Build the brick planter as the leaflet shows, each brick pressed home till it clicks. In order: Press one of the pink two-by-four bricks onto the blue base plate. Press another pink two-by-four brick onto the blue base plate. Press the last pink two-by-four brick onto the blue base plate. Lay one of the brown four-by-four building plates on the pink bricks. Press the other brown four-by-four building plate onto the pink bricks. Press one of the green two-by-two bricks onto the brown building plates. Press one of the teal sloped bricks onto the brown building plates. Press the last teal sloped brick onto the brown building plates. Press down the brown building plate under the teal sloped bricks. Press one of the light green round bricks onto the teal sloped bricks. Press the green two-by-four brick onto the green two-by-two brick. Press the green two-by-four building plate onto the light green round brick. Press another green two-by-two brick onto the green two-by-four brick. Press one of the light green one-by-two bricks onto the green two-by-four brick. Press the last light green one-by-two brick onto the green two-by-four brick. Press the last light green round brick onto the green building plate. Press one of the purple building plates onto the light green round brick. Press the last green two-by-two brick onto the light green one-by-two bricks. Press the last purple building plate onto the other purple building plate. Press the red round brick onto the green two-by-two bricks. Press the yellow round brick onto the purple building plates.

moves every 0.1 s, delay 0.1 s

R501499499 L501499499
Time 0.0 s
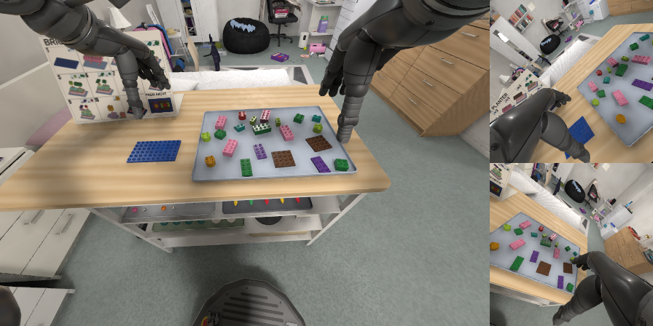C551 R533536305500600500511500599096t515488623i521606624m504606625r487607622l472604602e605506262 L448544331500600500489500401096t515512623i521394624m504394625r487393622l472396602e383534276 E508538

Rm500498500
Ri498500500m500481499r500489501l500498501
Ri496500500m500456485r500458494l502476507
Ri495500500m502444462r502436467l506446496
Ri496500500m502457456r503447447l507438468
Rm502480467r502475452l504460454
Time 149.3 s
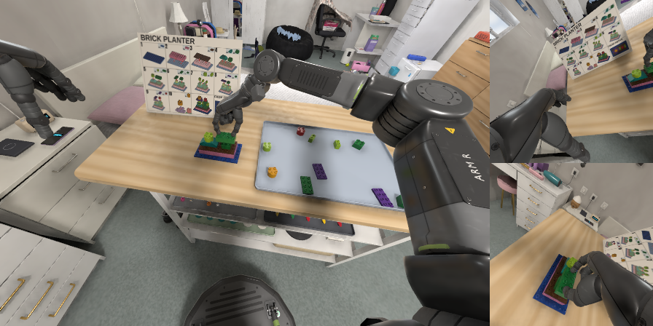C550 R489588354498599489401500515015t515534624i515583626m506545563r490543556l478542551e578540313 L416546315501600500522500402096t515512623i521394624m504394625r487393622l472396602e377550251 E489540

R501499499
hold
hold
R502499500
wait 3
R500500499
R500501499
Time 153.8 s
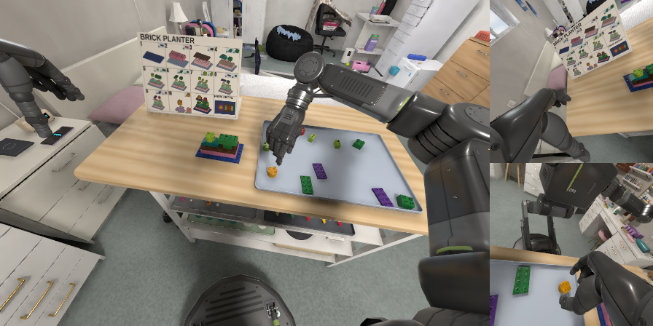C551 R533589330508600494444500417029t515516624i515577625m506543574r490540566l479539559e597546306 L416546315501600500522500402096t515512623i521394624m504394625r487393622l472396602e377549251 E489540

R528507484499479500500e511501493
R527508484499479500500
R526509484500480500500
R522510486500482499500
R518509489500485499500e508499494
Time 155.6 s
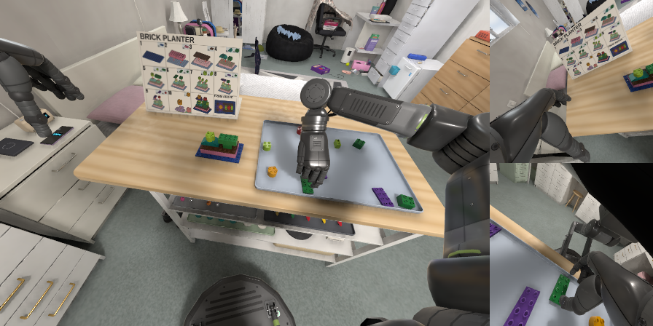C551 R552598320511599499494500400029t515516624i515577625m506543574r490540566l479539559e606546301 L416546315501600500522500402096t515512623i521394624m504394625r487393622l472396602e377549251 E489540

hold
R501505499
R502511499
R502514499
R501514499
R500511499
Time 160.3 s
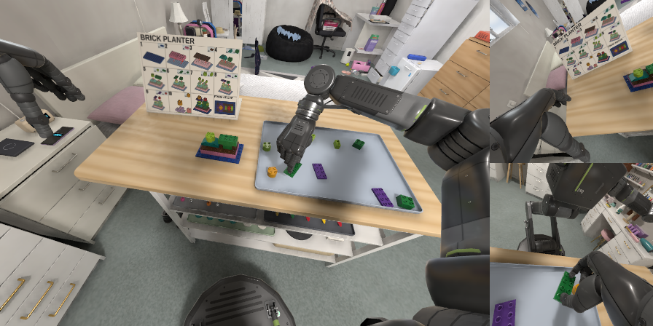C551 R539593327509599493438500421022t515521625i515570626m506544565r490542558l478541553e604545302 L416546315501600500522500402096t515512623i521394624m504394625r487393622l472396602e377550251 E489540

R482493508500521500500t500508499e499494500
R482493508500521500500
R482493508500521501500r500500501
R482493507501521501500
R482493507501521501500
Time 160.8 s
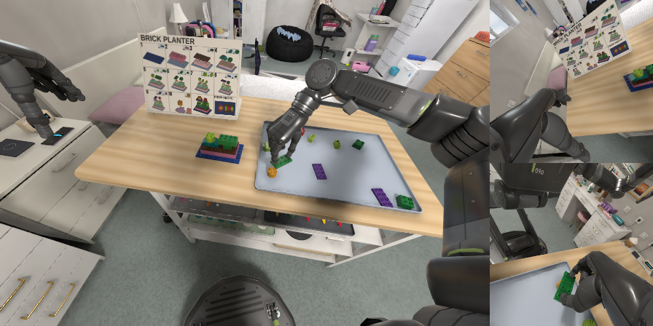C550 R529590332506599491414500449021t515521625i515570626m506544566r490542558l478541553e604544302 L416546315501600500522500402096t515512623i521394624m504394625r487393622l472396602e377550251 E489540

R482493508500522500500
R482493508500521500500
R482494508500521500500e499493500
R482494507501521500500e498490500
R482494507501521500500
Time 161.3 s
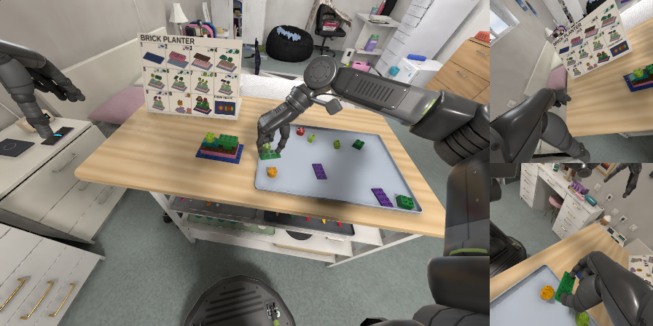C551 R520587336502599489402500482021t515521625i515570626m506544566r490542559l478541553e604542302 L416546315501600500522500402096t515512623i521394624m504394625r487393622l472396602e377550251 E489540

R482493507501521501500
R482495508500521501500
R482495508500521500500
R481495508500521500500
R481494507501522500500e490484503
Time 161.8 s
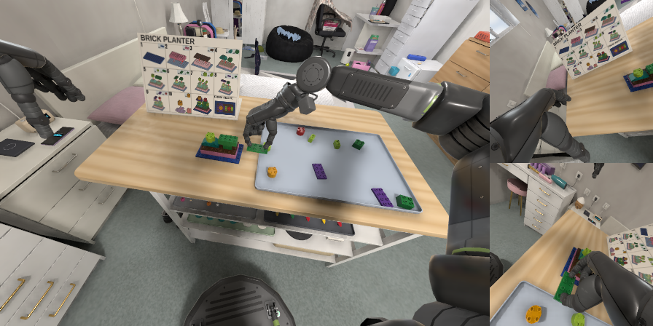C550 R511585340498599489402500518021t515521625i515570626m506544566r490542559l478541553e602537302 L416546315501600500522500402096t515512623i521394624m504394625r487393622l472396602e377550251 E489540

R482495507501521500500e488481503
R482494508501521500500e486480503
R482495508500521500500e483481504
R482495507500521500500
R482497507500521500500
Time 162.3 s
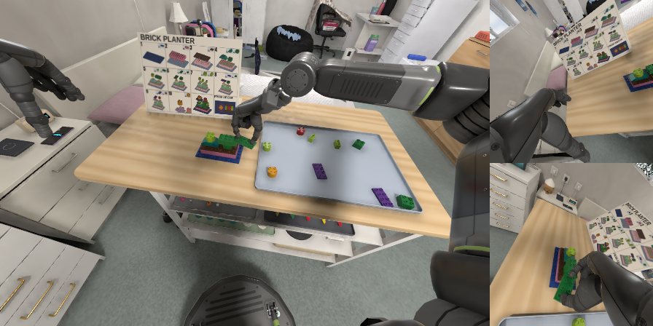C551 R501583344495599491415500552021t515521625i515570626m506544566r490542559l478541553e596528304 L416546315501600500522500402096t515512623i521394624m504394625r487393622l472396602e377549251 E489540

R481496508501522501500
R482496508501522501500
R482496508500522500500t500509498
R482496508500521500500t500508499e469482504
R481498507500521500500e467484504
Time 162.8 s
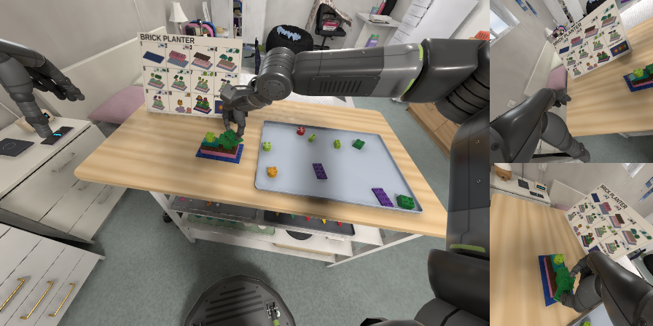C551 R492581348492599493439500580021t515521625i515570626m506544566r490542559l478541553e585520306 L416546315501600500522500402096t515512623i521394624m504394625r487393622l472396602e377549251 E489540

R481497507501521500500
R482498508500521500500
R482499508500522500500
R482501508500522500500
R482502507501521500500
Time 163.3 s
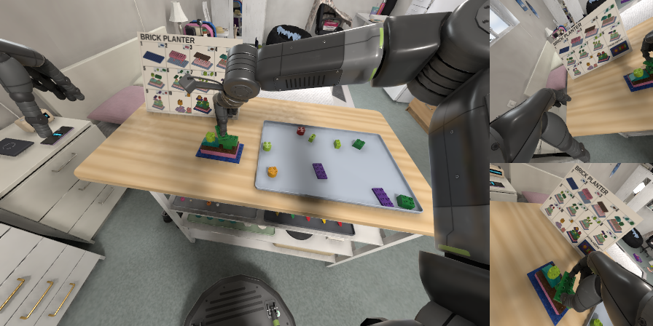C551 R482581352490599496472501596021t515521625i515570626m506544566r490542559l478541553e568514307 L416546315501600500522500402096t515512623i521394624m504394625r487393622l472396602e377549251 E489540

R482503507501521500500
R485505506500520500500e467507504
R488508505500517500500e473512505
R493508503500514500500
R497507501501510500500
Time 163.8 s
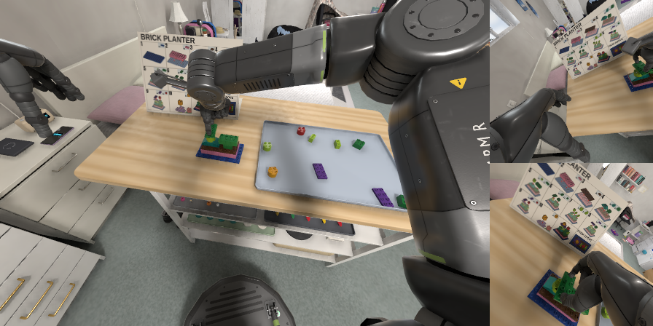C551 R474583356489599500506501600021t515521625i515570626m506544566r490542559l478541553e552515308 L416546315501600500522500402096t515512623i521394624m504394625r487393622l472396602e378549251 E489540

R500503500501506500500
hold
hold
hold
hold
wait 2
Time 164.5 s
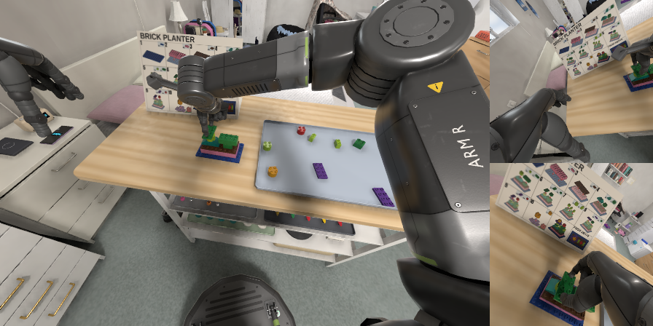C551 R473585356490599502515500599021t515521625i515570626m506544566r490542559l478541553e548517308 L416546314501600500522500402096t515512623i521394624m504394625r487393622l472396602e378549251 E489540

hold
R502499499
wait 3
R501499501
R501500503
R501501502
R501502501
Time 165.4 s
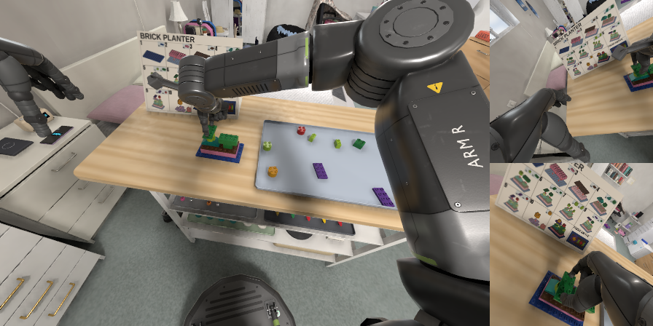C551 R473586357490599502515500599021t515521625i515570626m506544566r490542559l478541553e548517309 L416546314501600500522500402096t515512623i521394624m504394625r487393622l472396602e378549251 E489540

R501502499
R501503499
R501505499499500500500
R501507499
R501509499499500501500t500509498
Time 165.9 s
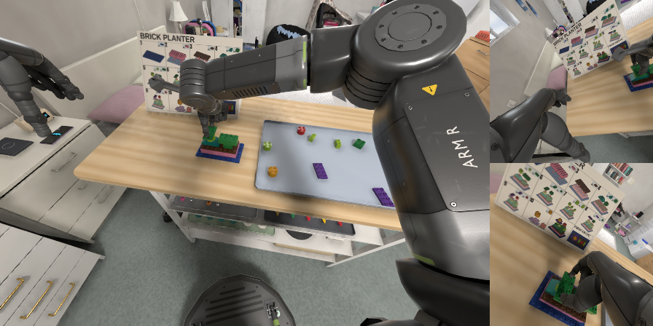C551 R473587357490599501515500599021t515521625i515570625m506544566r490542559l478541553e548518309 L416546314501600500522500402096t515512623i521394624m504394625r487393622l472396602e378549251 E489540

R501512499498500501500t500510498i501491498m500500499r500500499
R501511500498500500500t501511498i502489498m500501498r500501498l500501499
R501509499t501513498i502488498
Rt501515497i502487497m500501498r500501498
Rt501516497i502486497l501500499
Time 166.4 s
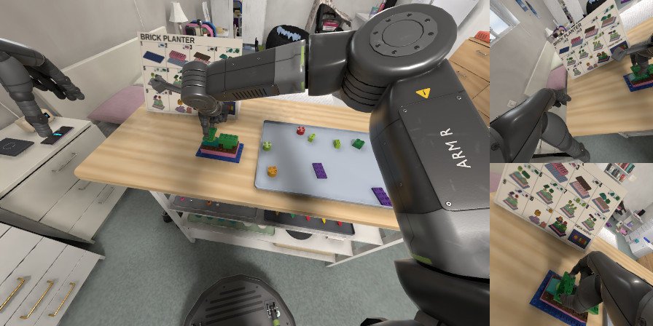C550 R472588358489599500516501599022t515520625i515569625m506545564r490543557l478542552e548520311 L416546315501600500522500402096t515512623i521394624m504394625r487393622l472396602e377549252 E489540

hold
R501506498t501515497i502488497
R501501498501500499500t500507499i501496499m500499504r500499502l501499503
R501498498t500499499i500505500m500498508r500498506l501497505
R501496498t500496500i500508500m500500508r500498508l501498508
R501493498t500495500i500508500m500500507
R501489498m500499503r500499504l500500503
